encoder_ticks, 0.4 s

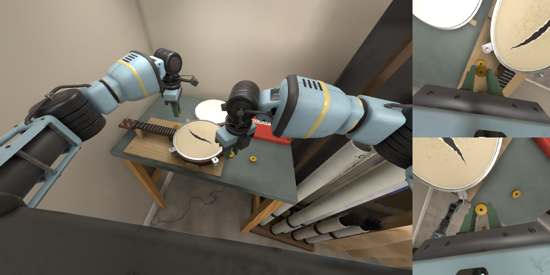R joints 111 19 -92 100 -91 87 -139, 455 -33 101, 0 1 -100, 64 -77 0, 25. L joints 104 20 -76 54 77 -95 126, 644 207 101, -1 1 -100, -100 -7 1, 25. Torso joints 451. Base. Camera 165 11 501, 65 9 -75, 14 -99 0
3307,2265,999,3180,1011,3042,466,25,3227,2281,1184,2657,2928,963,3481,25,451,0,0,2048

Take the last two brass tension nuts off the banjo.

3300,2385,985,3242,997,3028,820,20,3219,2345,1183,2648,2933,980,2871,20,450,0,0,2048
